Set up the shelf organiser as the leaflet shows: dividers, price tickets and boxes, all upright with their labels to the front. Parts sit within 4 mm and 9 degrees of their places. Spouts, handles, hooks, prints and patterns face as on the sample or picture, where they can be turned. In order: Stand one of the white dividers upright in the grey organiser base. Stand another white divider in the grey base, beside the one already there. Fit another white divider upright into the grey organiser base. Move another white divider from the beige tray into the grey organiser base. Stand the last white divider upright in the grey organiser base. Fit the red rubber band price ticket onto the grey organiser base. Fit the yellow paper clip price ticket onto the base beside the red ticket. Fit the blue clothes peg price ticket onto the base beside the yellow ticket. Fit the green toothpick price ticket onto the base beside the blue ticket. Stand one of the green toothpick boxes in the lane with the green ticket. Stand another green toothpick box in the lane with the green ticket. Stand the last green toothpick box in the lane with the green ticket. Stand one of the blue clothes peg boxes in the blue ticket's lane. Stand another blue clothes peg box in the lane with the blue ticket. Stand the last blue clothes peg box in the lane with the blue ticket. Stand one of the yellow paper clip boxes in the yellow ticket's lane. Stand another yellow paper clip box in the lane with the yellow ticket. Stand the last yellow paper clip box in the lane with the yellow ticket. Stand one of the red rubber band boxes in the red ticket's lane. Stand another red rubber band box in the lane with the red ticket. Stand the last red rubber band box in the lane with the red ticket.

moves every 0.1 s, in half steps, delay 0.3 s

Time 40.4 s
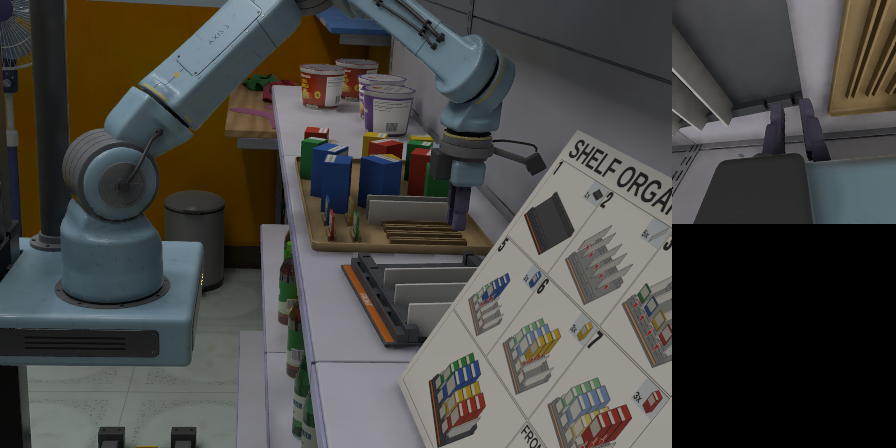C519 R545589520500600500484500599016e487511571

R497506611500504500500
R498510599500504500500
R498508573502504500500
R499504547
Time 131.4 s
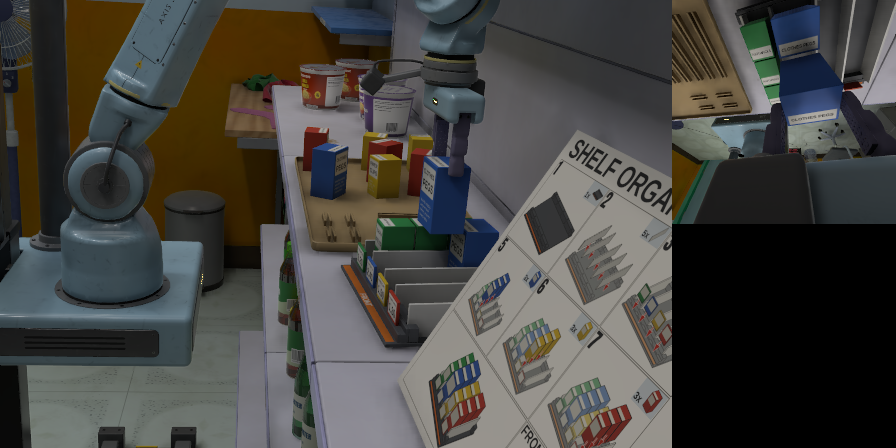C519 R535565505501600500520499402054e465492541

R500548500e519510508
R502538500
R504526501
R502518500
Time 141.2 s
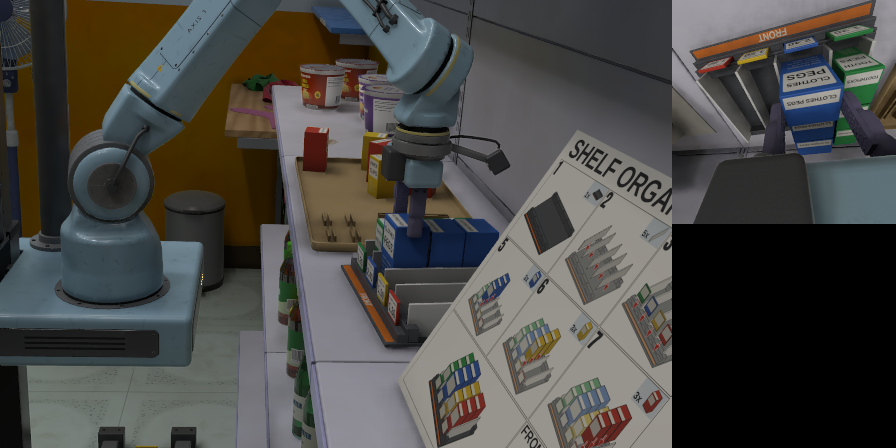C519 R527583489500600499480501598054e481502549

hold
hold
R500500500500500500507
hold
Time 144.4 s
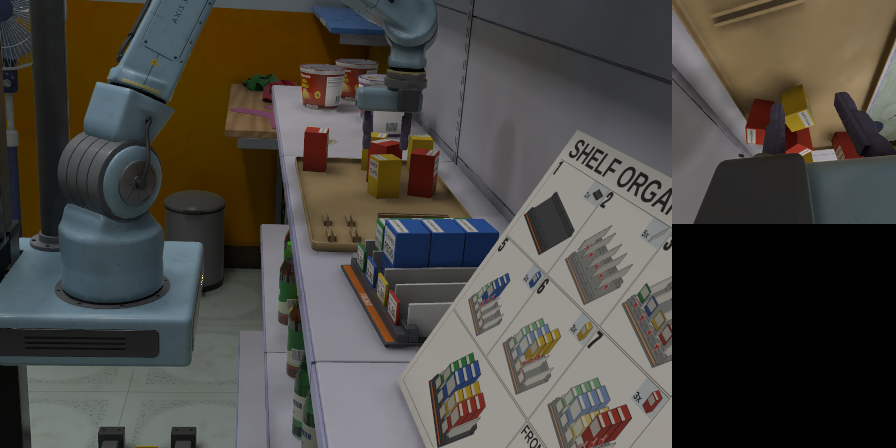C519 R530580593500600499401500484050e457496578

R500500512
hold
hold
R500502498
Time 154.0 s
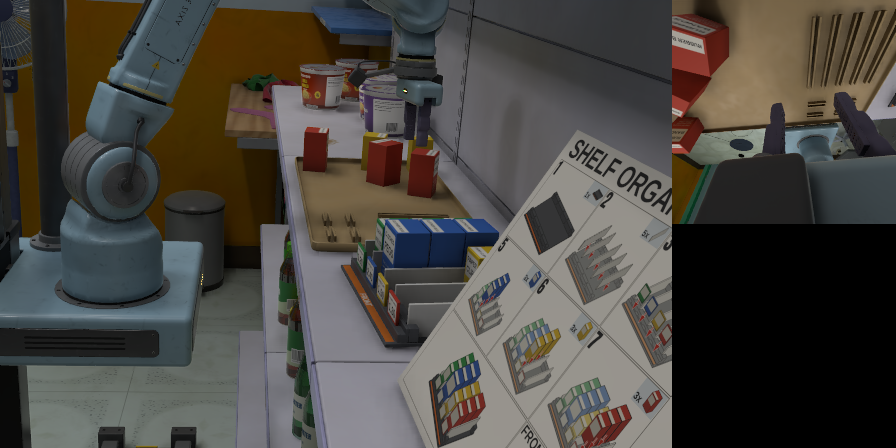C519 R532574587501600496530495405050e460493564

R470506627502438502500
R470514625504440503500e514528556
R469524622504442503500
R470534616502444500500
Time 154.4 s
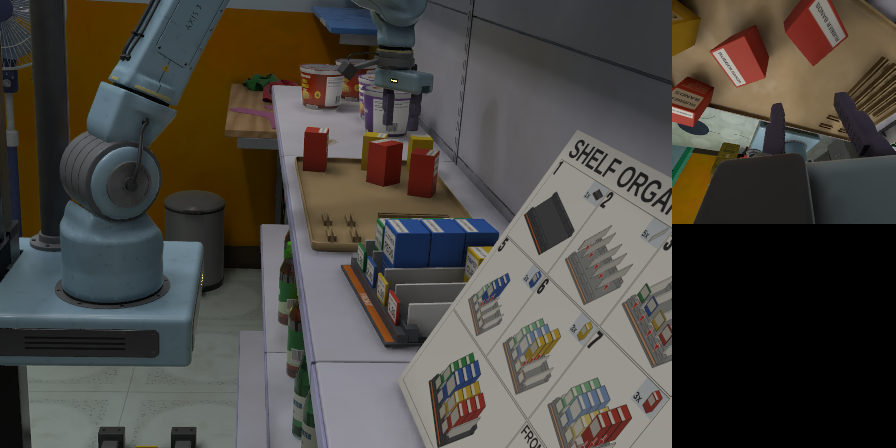C519 R526574615501600497570497428050e462496573

R478534598502452500500
R485518566502468500500
R491504535502482500500
hold
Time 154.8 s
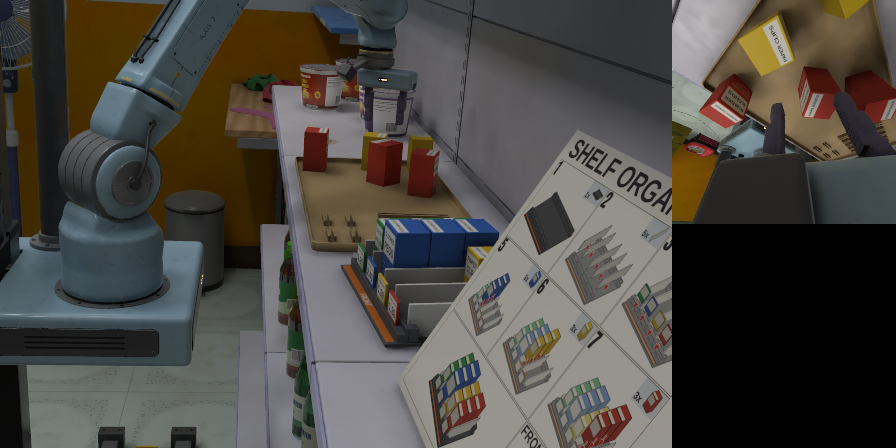C519 R519579641500600499594499466050e465503585

R500500502
hold
hold
R502514500
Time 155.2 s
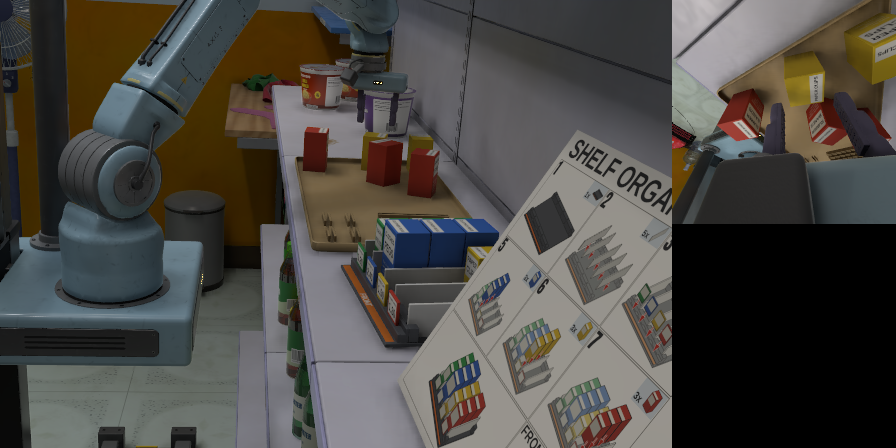C519 R517581651500600500598500482050e467507590

R502530498
R504538499
R506532499502500498500
R504520501
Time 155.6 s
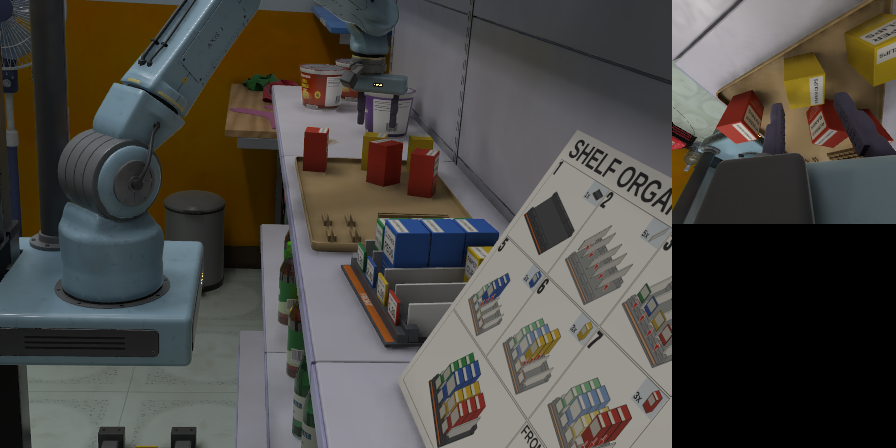C519 R517583651500600500598500481050e467508591

hold
hold
R500500500500500500492
hold
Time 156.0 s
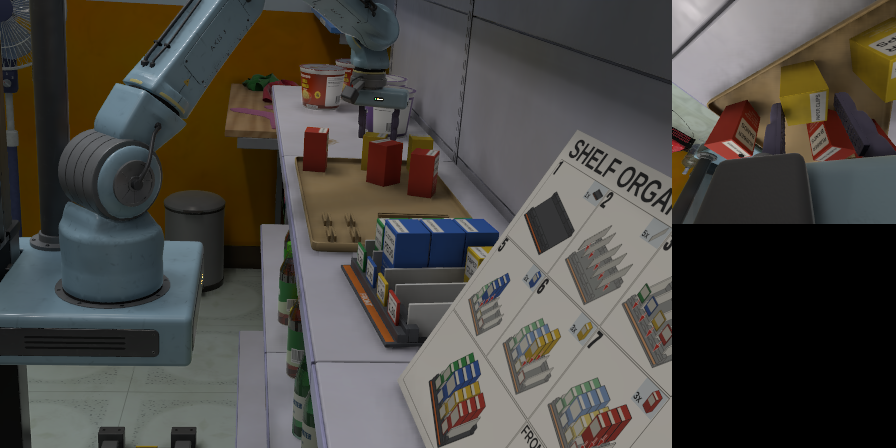C519 R518589651501600501598499481050e469509591

hold
hold
hold
hold
R500484500
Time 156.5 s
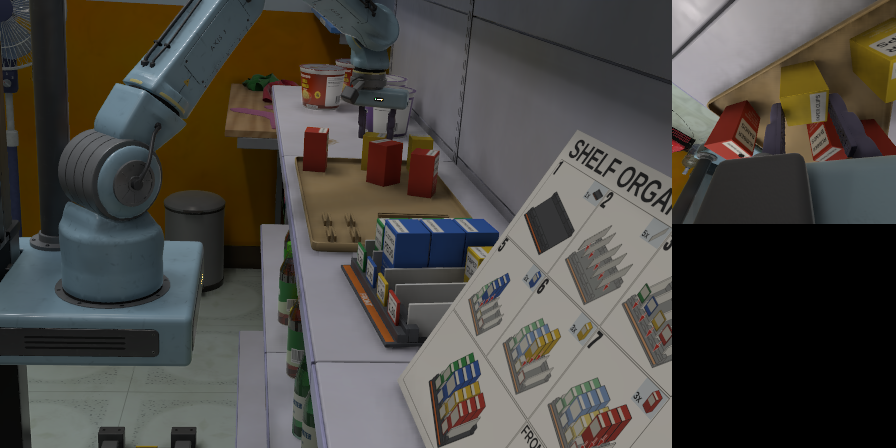C519 R518589651501600501598499481043e469509591

R500464498
R501436496500502500500
R502416490500506500500
R504404468500516498500
R507406440500528498500
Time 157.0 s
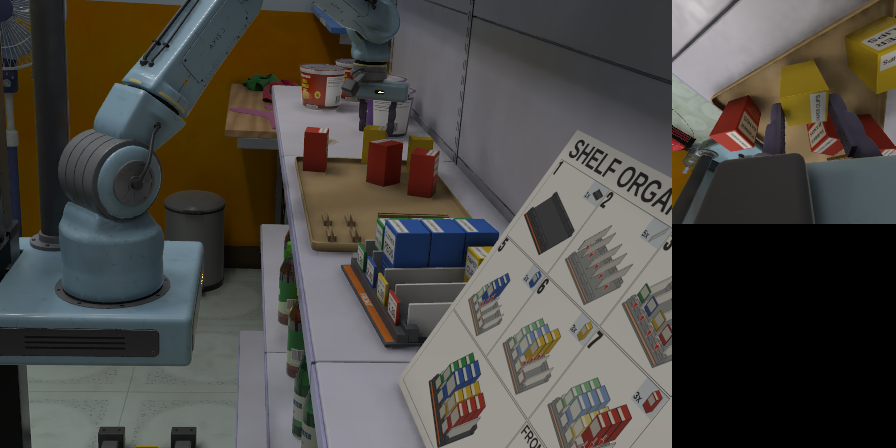C519 R518584651501600501598500481043e468508591

R511416408500542498500
R513432386500552498500
R515460379501558496500
R515484379503558496500
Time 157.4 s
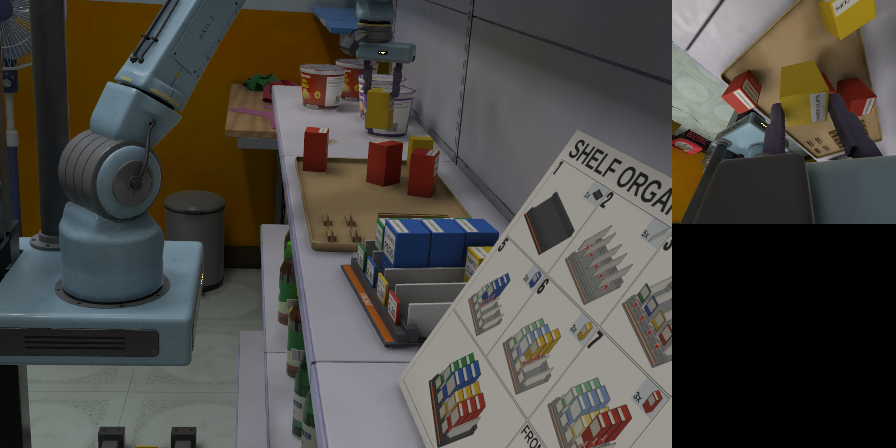C519 R519564642502600501594499466043e464502584

R515498379503558496500
R515500377503558496500
R515500379503558496500
R515500379502556498500
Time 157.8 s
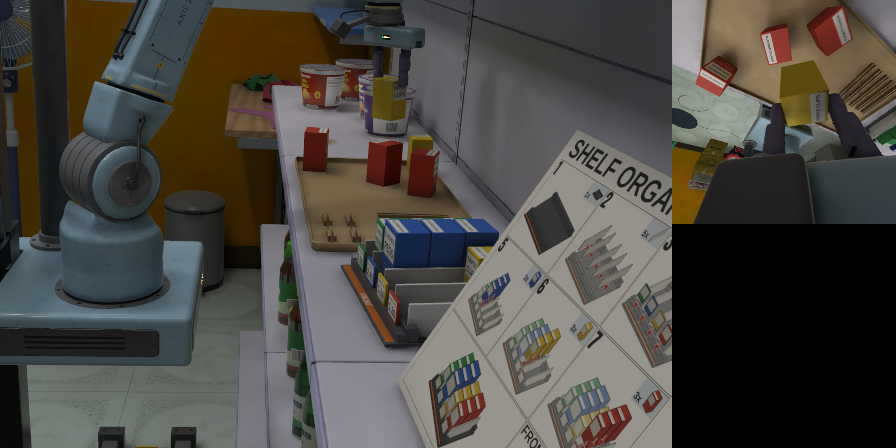C519 R522556616505600502571498430043e455492569

R515498379504556499500
R515498379505558497500
R513500378505558497500
R515500379505556497500
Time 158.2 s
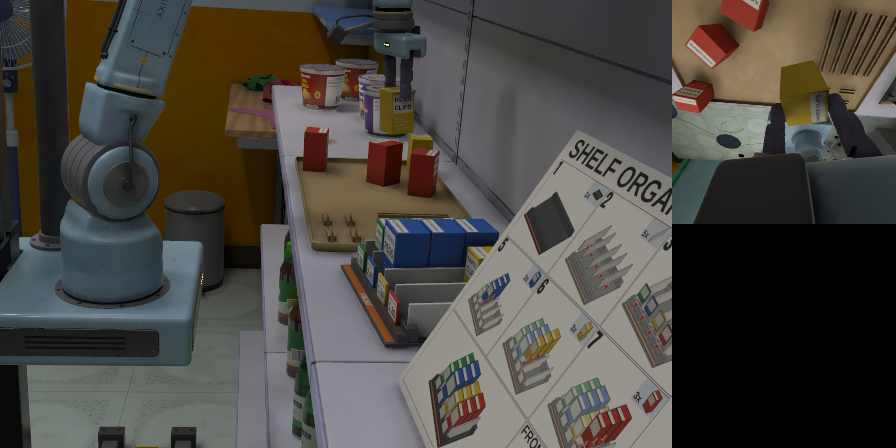C519 R525557589507600502535499406043e449487558

R517500379505556497500
R515498377507558497500
R515498379507558497500
R515500379507556497500
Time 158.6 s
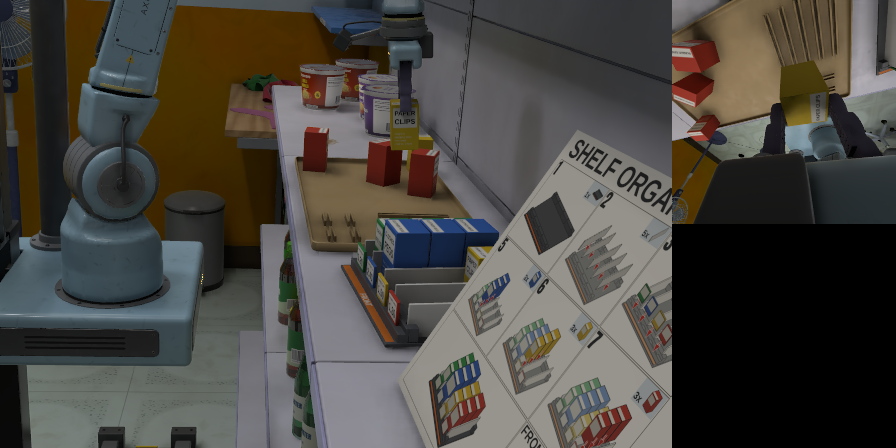C519 R528557562511599503492503400043e445485550

R514500381506556499500
R515500377508558500500e528508491
R515500379509556498500
R515500379509556498500
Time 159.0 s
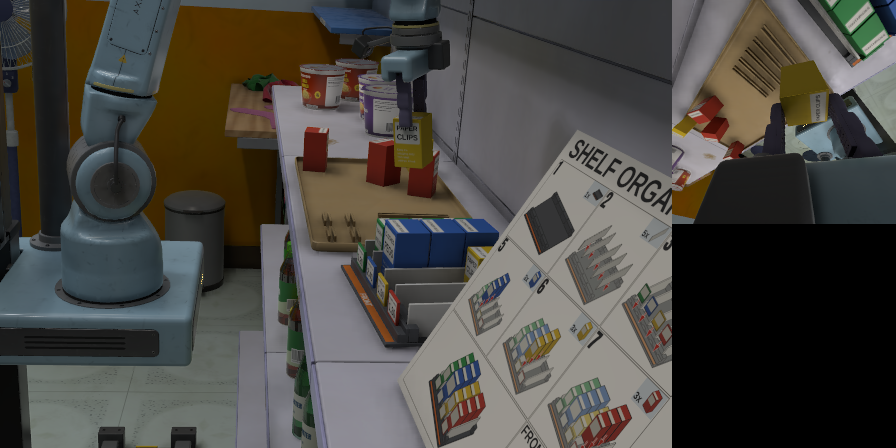C519 R531557536514599503451509413043e446485545

R515498379509558498500
R516502381509556498500
R514512391509552498500
R510522404509544498500
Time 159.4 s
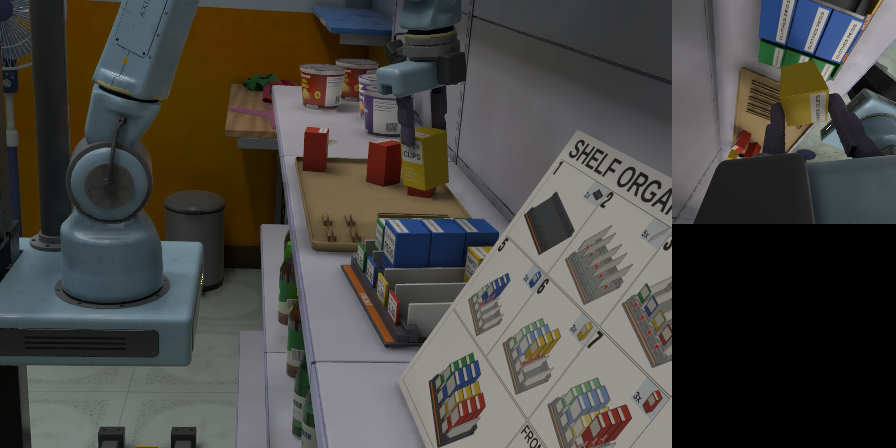C519 R534556509516599503420515442043e453487542

R507530432506530499500
R505532464502518500500
R503520486500508500500
hold
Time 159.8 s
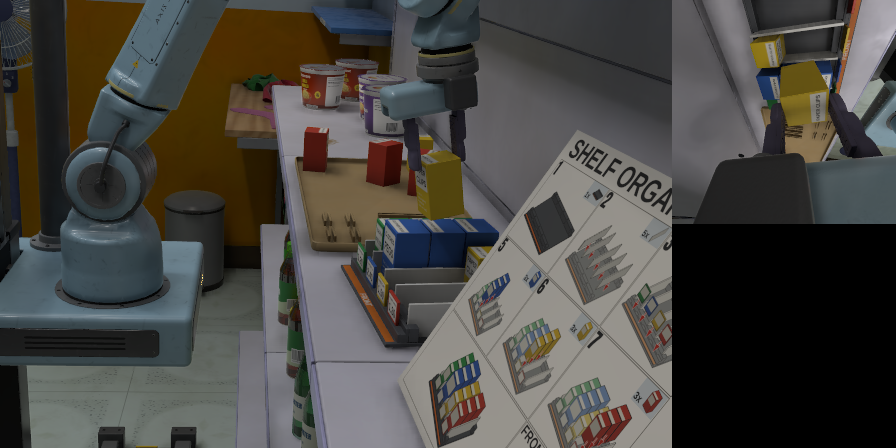C519 R537560487519598504405519475043e465492537

R498500500
hold
hold
hold
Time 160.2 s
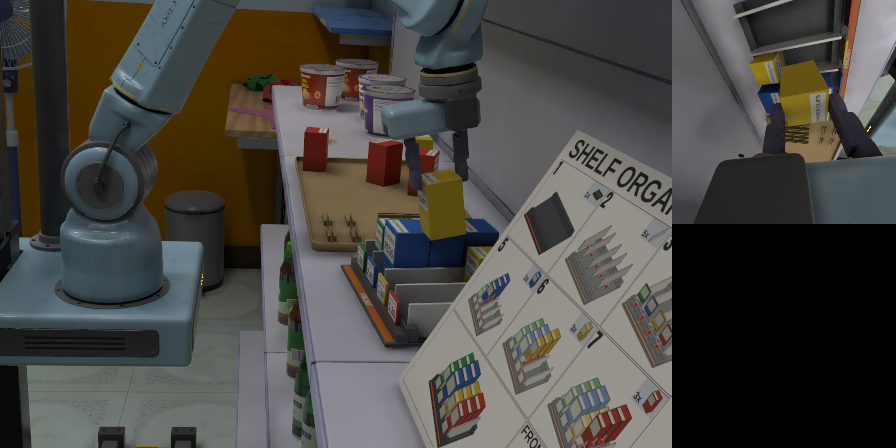C519 R537563484519598503404519481043e469494535

R504516501
R508532500
R510548500
R510554502
R511558504
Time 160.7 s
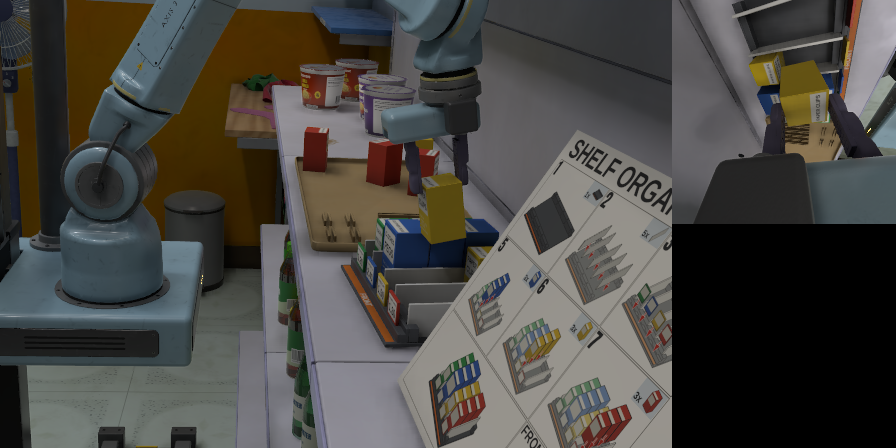C519 R538566484519598503404519480043e469494535

R512558502
R508548501
R506538501
R506528501
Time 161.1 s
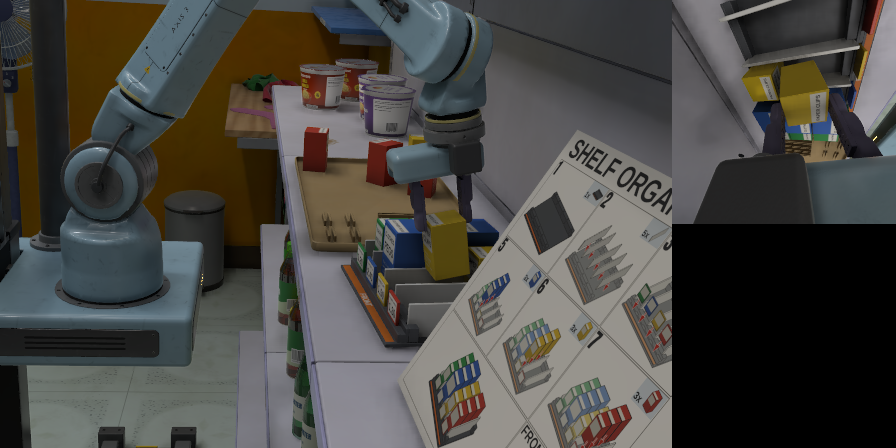C519 R541578484519598503404519480043e474497534

R504520501
hold
hold
R500500500
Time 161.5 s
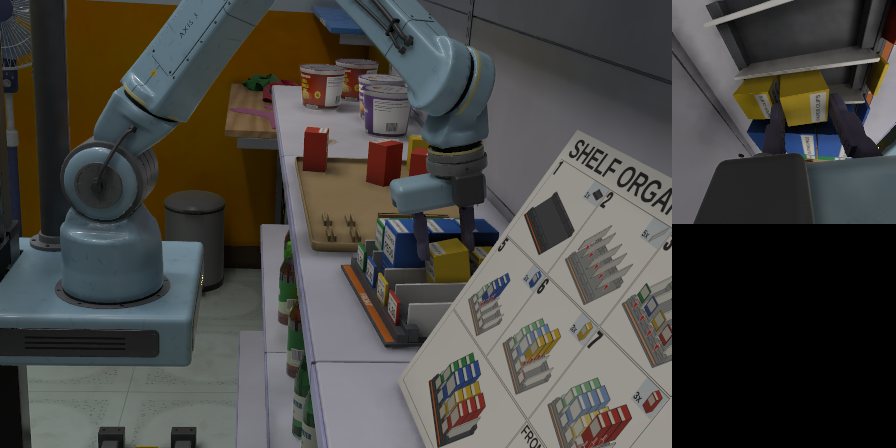C519 R542586484519598503404519480043e479500533

hold
R500500500498500500507
hold
hold
hold
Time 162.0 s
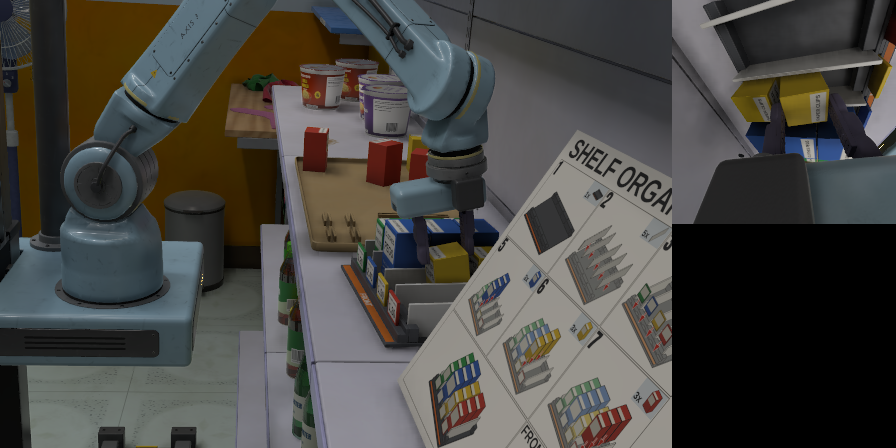C519 R542586484519598503404519480043e479500533

R502500500
R508498501
R513492505
R511480504
R507464505500498500500
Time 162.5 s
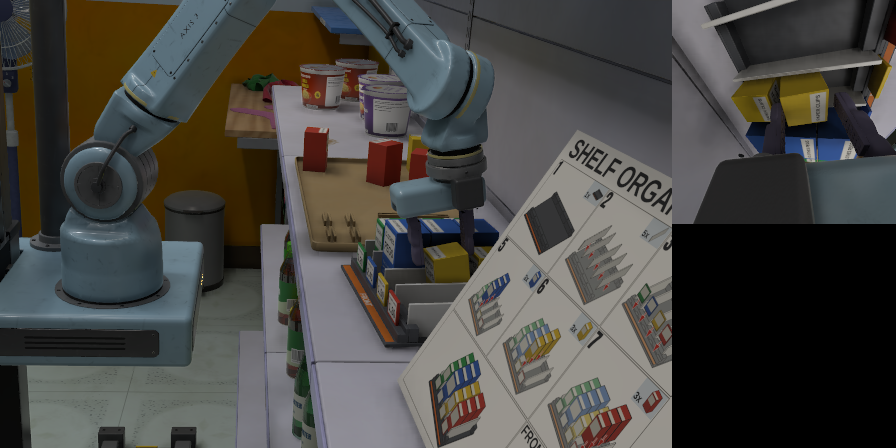C519 R542586484519598502404519480050e479500533

R503444519500494500500
R500436541498490500500e470478527
R500452575496482501500
R500478606495476503500
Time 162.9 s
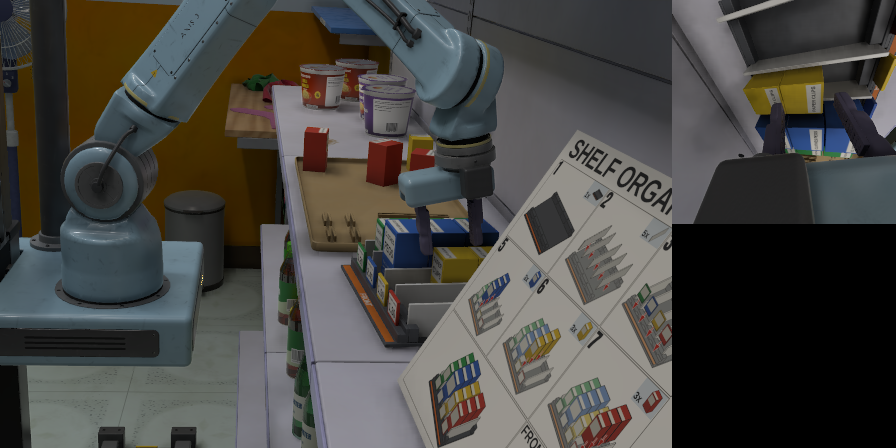C519 R544582485519598503404519480050e479500534

R501494622495472503500
R499498624495470503500
R501500626495468503500
R501500626495468503500
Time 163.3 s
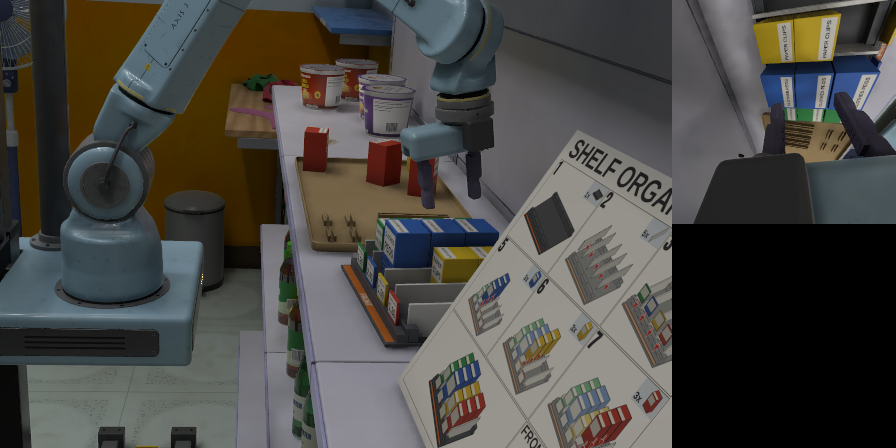C519 R545572501518598503407518467050e471495542

R501500626495470503500
R499500626495470503500
R501502626495470503500
R501500626495470503500
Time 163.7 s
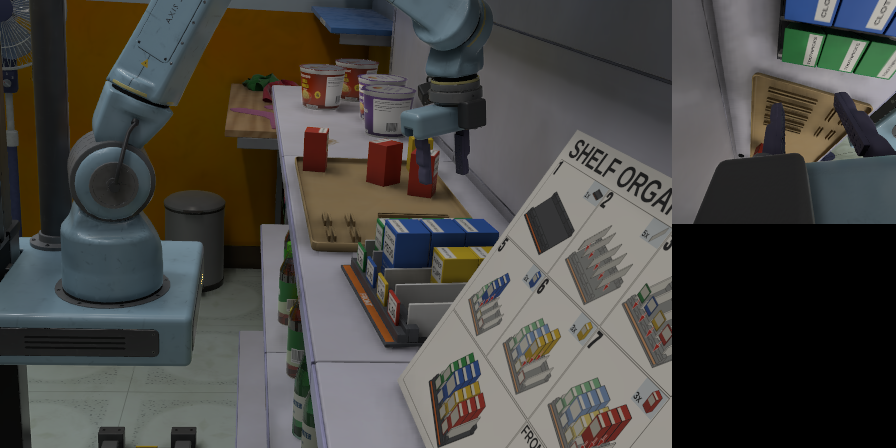C519 R545572528515599503417514446050e465492551

R500500628495470505500
R501500626497470504500
R501502624497470504500
R499500624497468504500
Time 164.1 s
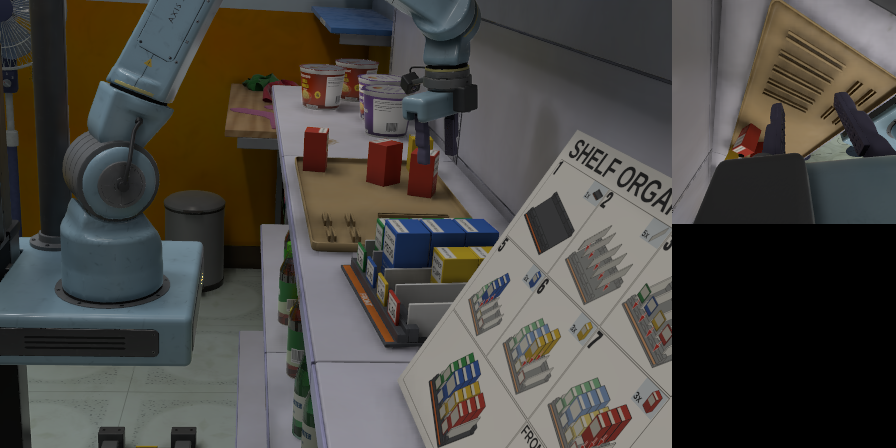C519 R545572555512599502431510429050e462492559

R501500626497468504500e512524553
R501500626497470504500
R501502626497470504500
R501502624499470504500
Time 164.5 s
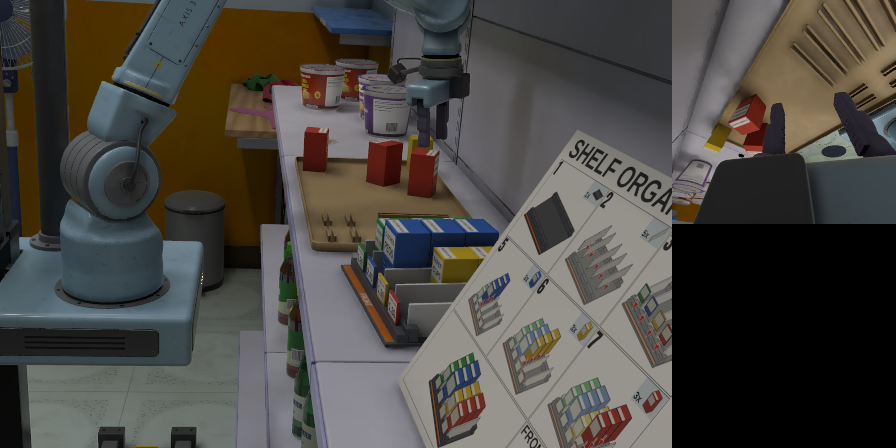C519 R545572583509600501449506414050e464495568

R501508626499470504500
R501518624497470504500
R501536624499470504500
R501550626499470504500
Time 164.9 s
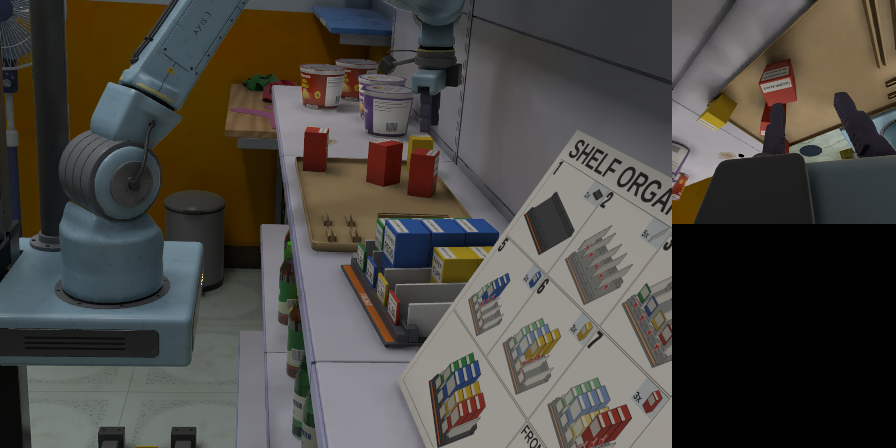C519 R545572610506600501469502405050e468502580

R500538620500470502500
R500518610500472502500
R499504581502480502500
R503502551502488502500
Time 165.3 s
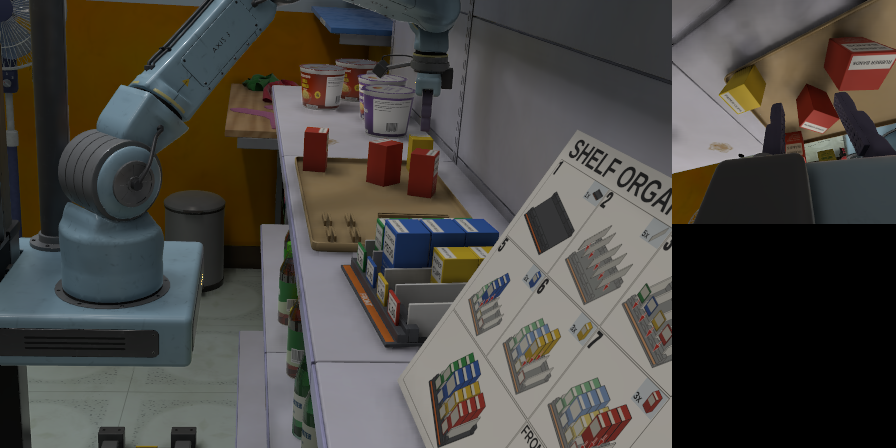C519 R545579637502600500492500400050e476516594

R502498523
hold
R500500500500500500500
hold
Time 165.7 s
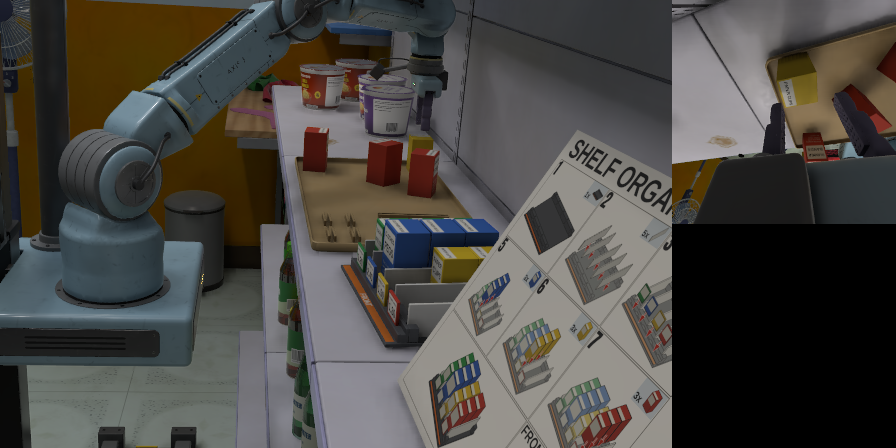C519 R544581656501600500507500400050e481530603

hold
R502514498
R502530498
R500538498
R499534496
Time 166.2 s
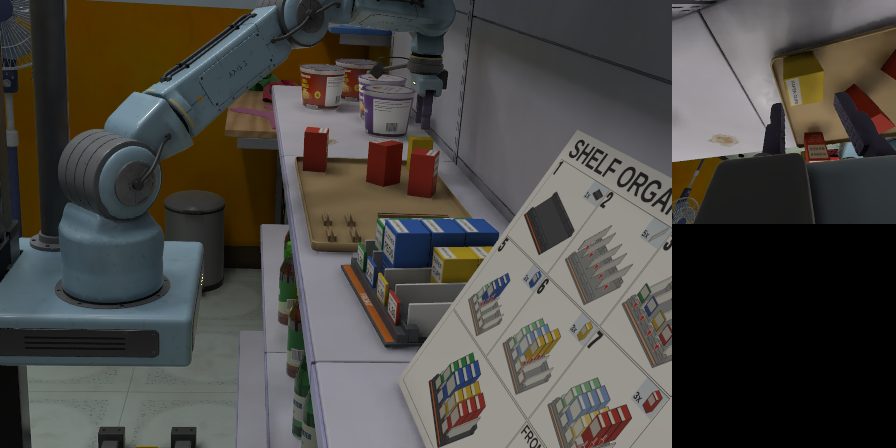C519 R544581657501600500508500400050e482531604

R499520496
hold
hold
R500500500500500500492
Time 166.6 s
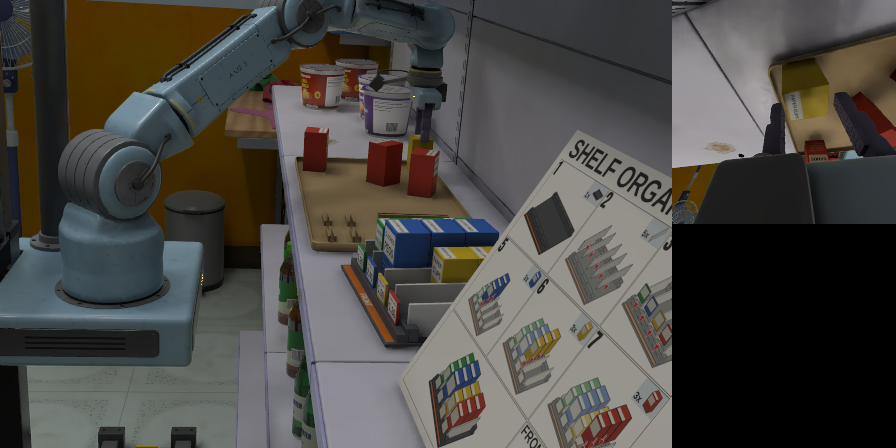C519 R545588656501600500508500400050e482531604

hold
hold
hold
hold
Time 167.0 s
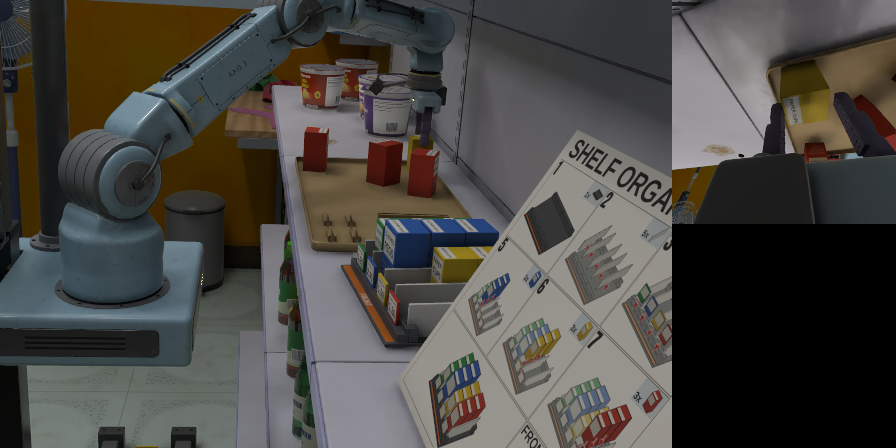C519 R545589656501600500508500400047e482531604

hold
R500484500
R501464496500498500500
R506436477500494498500
R511414451500488498500
R513404419500480498500
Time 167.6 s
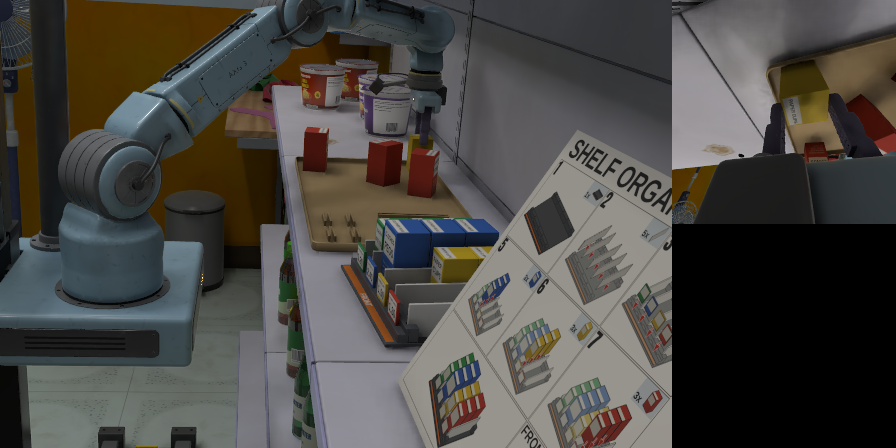C519 R545588656500600500508500400043e482531604

R516408393501472496500
R515428377501468496500
R512454374498466498500
R510478372498466498500
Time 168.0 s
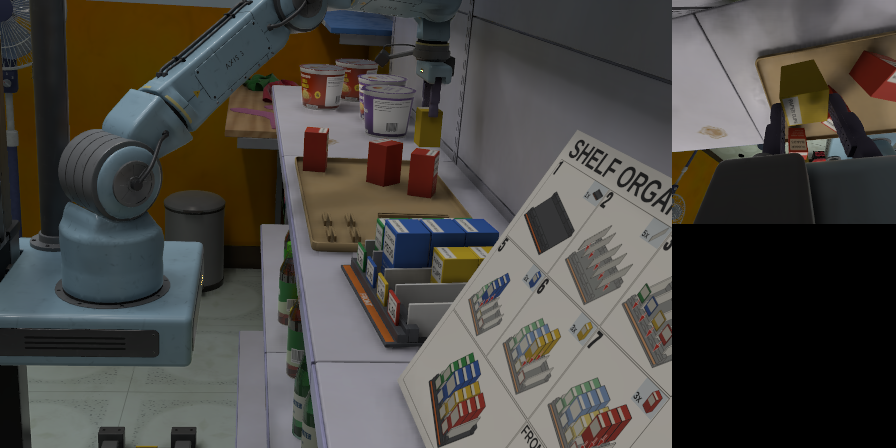C519 R547571646502600500517500401043e480522597

R508492373499466496500
R504498372499466496500e470452433
R499500376499466496500
R495500377499466496500
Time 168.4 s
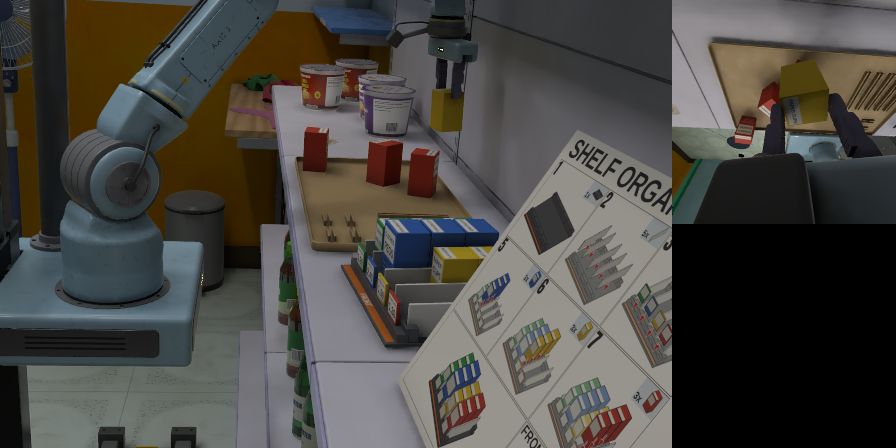C519 R549560619504600501541499409043e476507579

R493498375497466495500
R491498376497468495500
R486498377497468495500
R483498377497466495500
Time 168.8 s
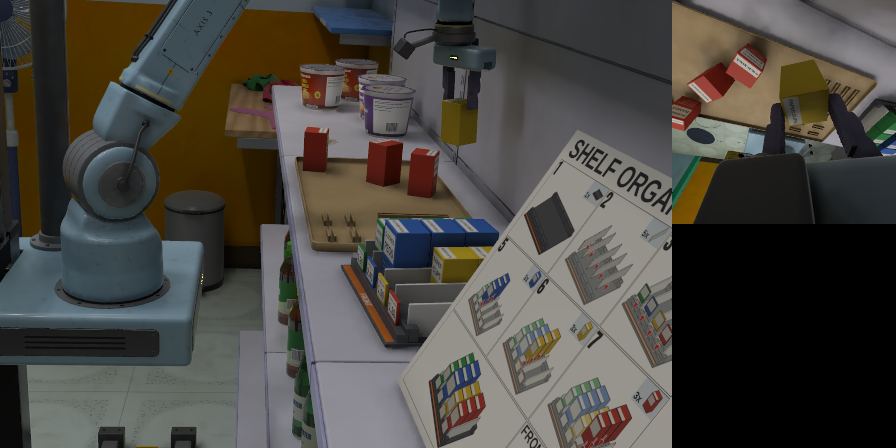C519 R550560592507600502563497422043e470497564

R480498378497466495500
R478500380497466495500
R474500381497466495500
R470498380496468497500
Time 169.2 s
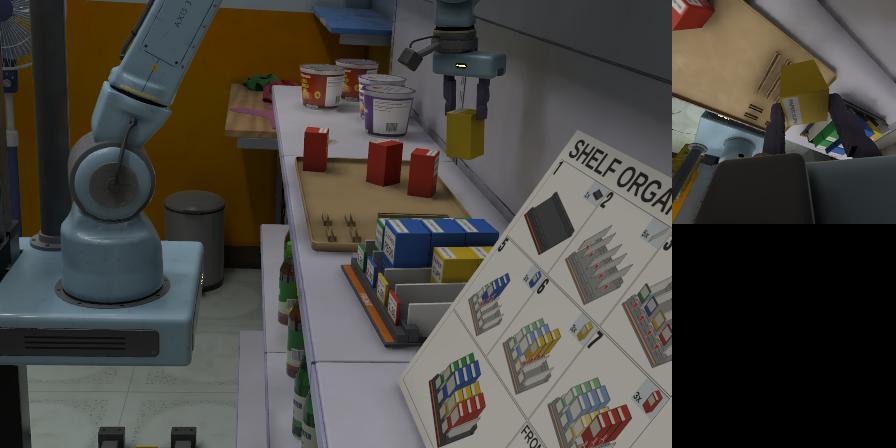C519 R547560565510599502580493440043e463492552

R468498380496468497500
R463498381497466495500
R459500380495466495500
R457498382495466495500
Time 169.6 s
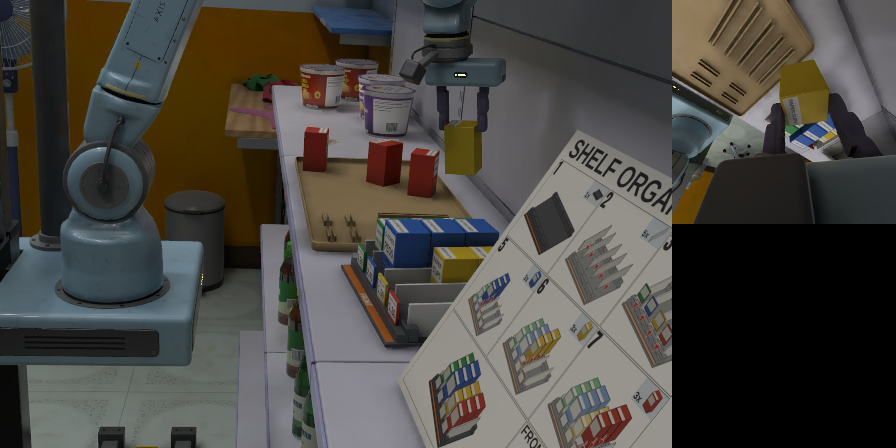C519 R541560538513599503592489462043e456488542

R454500386497466495500
R450500385495466495500
R447502384495468495500
R449510395495470495500
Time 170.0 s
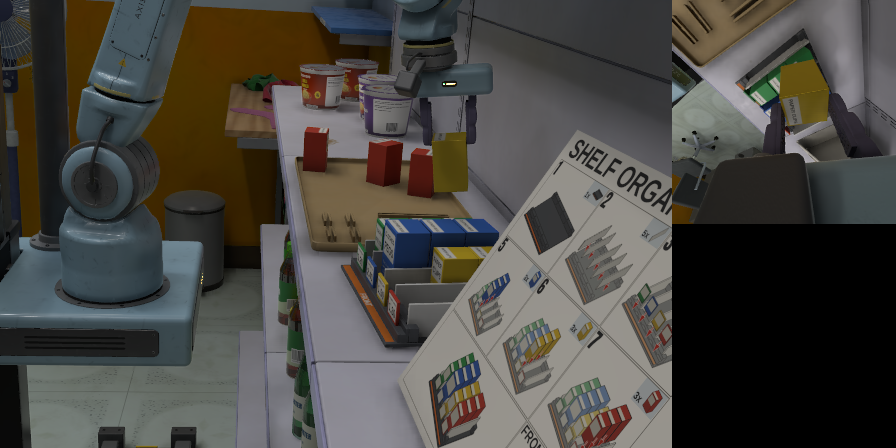C519 R533560512515599503598485486043e450487535

R455520412497474495500
R470530442496482497500
R484534468498490500500
R494522489
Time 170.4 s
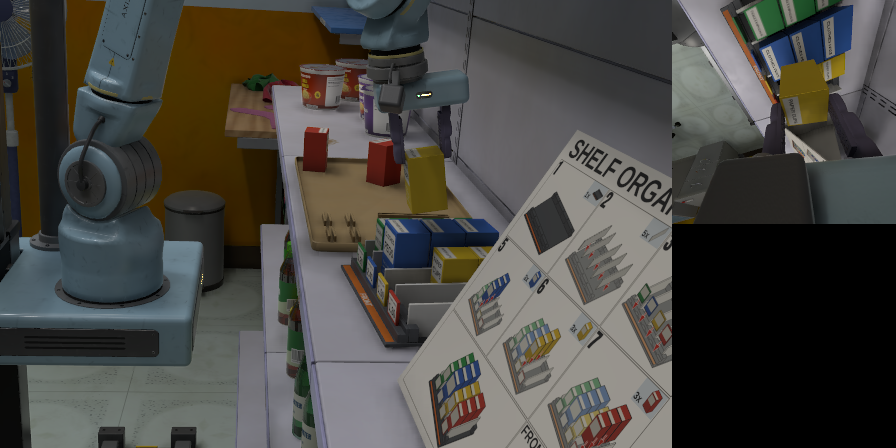C519 R521561488518598504598482510043e447486529

hold
hold
hold
hold
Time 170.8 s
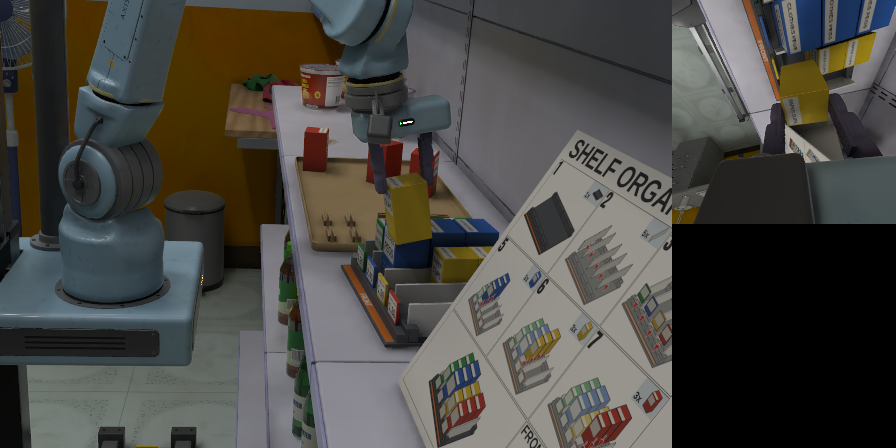C519 R517567479519598504596481519043e449487526

hold
R502514500
R506528501498500500500
R508544501
R509552504
